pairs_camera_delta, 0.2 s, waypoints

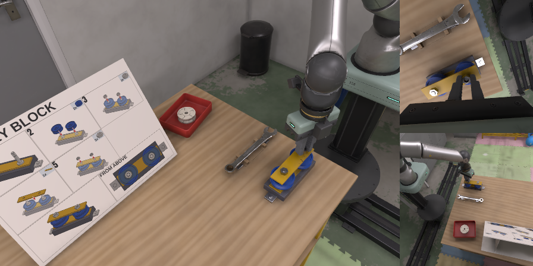R 260 37 748, 6 69 72, 90 -35 26, 16. Camera 662, -6 -69 -72

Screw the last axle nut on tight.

position x=+0 y=+0 z=+1 rotation rx=+2.3 ry=+19.7 rz=+20.4 grip=-3
